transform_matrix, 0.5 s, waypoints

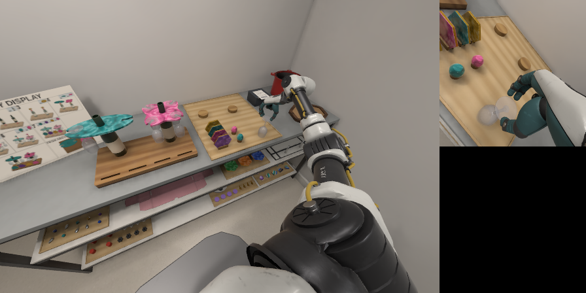R 475 -647 143, 0 -1 -100, 99 17 0, 40, tips 15 19 124, 24 74 125, 6 74 125, -10 40 66, -22 39 59. Base. Head -35 45. Camera 83 -53 622, 54 -40 -74, -57 -82 3
matrix: -0.165 0.986 0.002 0.475 0.986 0.165 -0.012 -0.647 -0.012 0.000 -1.000 0.143; gripper: 0.040; thumb: 0.015 0.019 0.124; index: 0.024 0.074 0.125; middle: 0.006 0.074 0.125; ring: -0.010 0.040 0.066; little: -0.022 0.039 0.059
base: 0.000 0.000 0.000
head: -0.608 0.784

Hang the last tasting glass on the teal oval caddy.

matrix: -0.166 0.986 0.002 0.475 0.986 0.166 -0.011 -0.647 -0.011 0.000 -1.000 0.143; gripper: 0.017; thumb: 0.015 0.027 0.124; index: 0.023 0.067 0.125; middle: 0.006 0.068 0.125; ring: -0.010 0.040 0.065
